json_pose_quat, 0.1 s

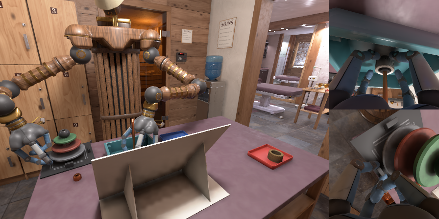R 557 -385 32, -3 34 -94, 89 43 13, 54, tips 0 -31 181, -26 0 114, 0 43 179, -12 13 180. L 655 15 40, 13 -31 -94, 40 89 -24, 74, tips 0 32 179, 29 0 179, 2 -62 181, -61 1 182. Base. Camera 1294 -85 469, -89 32 -32, 34 94 1
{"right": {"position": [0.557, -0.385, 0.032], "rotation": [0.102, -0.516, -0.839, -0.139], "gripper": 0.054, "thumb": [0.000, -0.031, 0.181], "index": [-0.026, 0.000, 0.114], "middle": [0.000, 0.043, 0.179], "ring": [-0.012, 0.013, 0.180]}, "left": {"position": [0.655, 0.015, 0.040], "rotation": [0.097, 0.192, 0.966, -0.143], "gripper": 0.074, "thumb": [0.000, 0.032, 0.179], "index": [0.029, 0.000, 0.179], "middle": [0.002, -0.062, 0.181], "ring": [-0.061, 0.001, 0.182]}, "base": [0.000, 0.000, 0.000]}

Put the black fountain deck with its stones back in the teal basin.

{"right": {"position": [0.558, -0.385, 0.032], "rotation": [0.100, -0.516, -0.839, -0.139], "gripper": 0.040, "thumb": [0.000, -0.014, 0.172], "index": [-0.026, 0.000, 0.113], "ring": [-0.003, -0.004, 0.176]}, "left": {"position": [0.656, 0.018, 0.039], "rotation": [0.096, 0.192, 0.967, -0.138], "gripper": 0.078, "thumb": [0.000, 0.036, 0.181], "middle": [0.002, -0.060, 0.181]}}
